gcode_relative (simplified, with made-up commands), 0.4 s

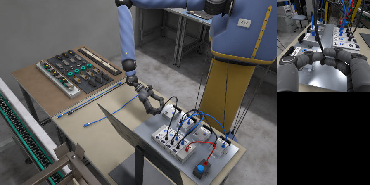R 535 -415 96, 32 83 -45, 94 -35 2, 1, tips 0 -13 160, 15 7 156, -15 13 161. Base. Camera 1529 -247 1087, -73 -23 -65, -31 95 2

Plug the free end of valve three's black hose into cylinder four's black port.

G91 G1 X-8.0 Y12.0 Z8.7 A10.8 B-7.0 C-11.0 S0.0
